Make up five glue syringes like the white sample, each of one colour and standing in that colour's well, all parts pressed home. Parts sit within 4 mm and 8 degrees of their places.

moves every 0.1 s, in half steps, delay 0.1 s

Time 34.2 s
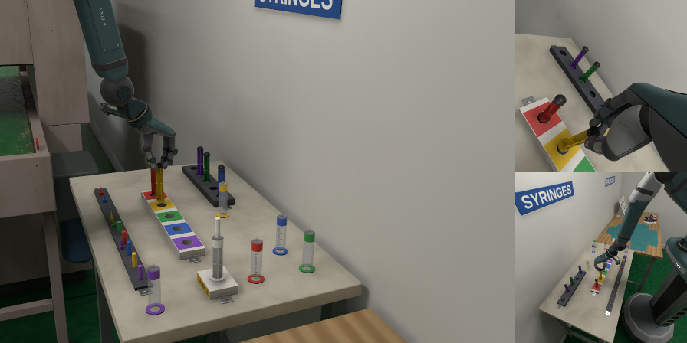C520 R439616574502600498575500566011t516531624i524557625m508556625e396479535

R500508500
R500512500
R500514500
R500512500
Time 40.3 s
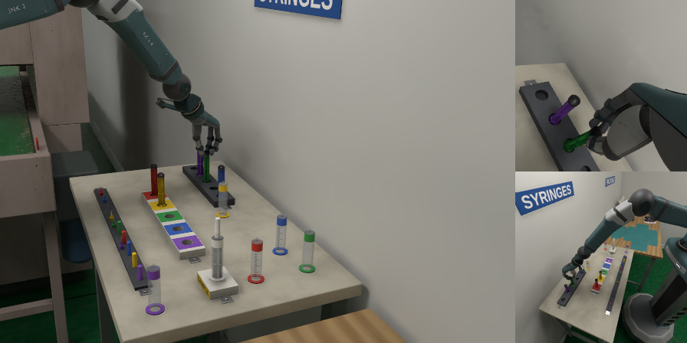C520 R464620620500600500570500572012t515532624i524558626m507560625e402507551

R485466444499506502500m499491496
R478480419499508502500t503519494i498490496
R473492400500510500500t503521493i497489496m500490496
R470498394500510500500t504524491i497488495m500489495
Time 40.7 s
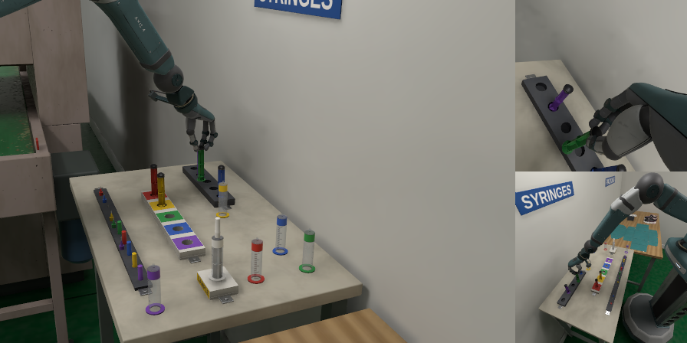C520 R460614606500600500573500568011t515533624i524557625m506560625e401495546

R470500394499510502500t504525490i497487495
R470502394498512501500
R471502392499512502500
R471502392500514500500
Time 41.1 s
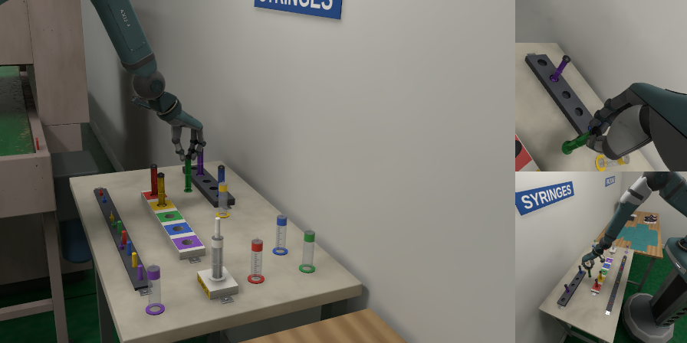C520 R453614584500600500578500562011t515533624i524558625m507560625e400485538

R472502394500514500500
R474502403498514501500
R478504417498512501500
R484506439499510502500
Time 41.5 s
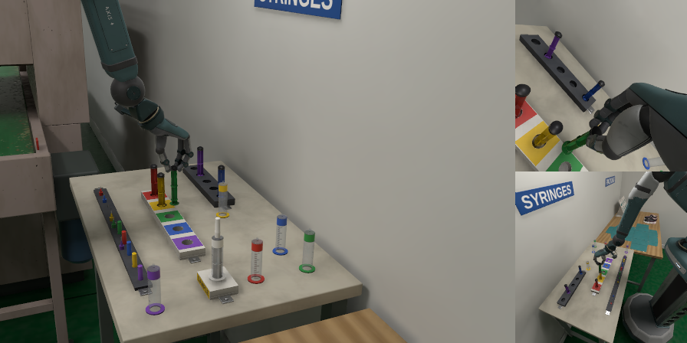C520 R447614563500600500584500554011t515533624i524558625m507560625e400479529

R491508460500506500500
R497506480
hold
R501502498499500502500
